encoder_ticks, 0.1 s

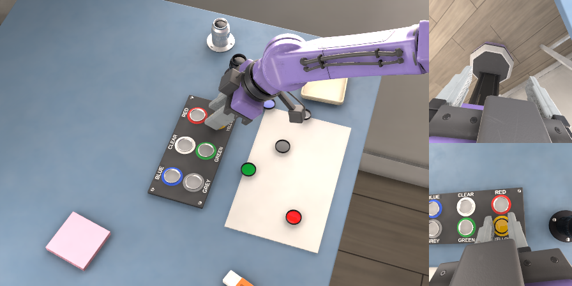R joints 137 1 -36 88 49 -30 -14, 605 -531 27, 47 -30 -83, -55 -84 0, 26. L joints 132 11 82 87 93 114 -144, 404 -41 172, 0 0 -100, 0 -100 0, 94. Torso joints 599. Camera 874 168 1077, -19 -51 -84, -93 37 -1
3612,2058,1633,3044,2603,1705,1890,26,3546,2174,2976,3037,3108,3341,415,94,599

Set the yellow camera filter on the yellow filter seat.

3481,1919,1502,2990,2626,1595,2290,22,3546,2174,2976,3037,3108,3341,415,94,599
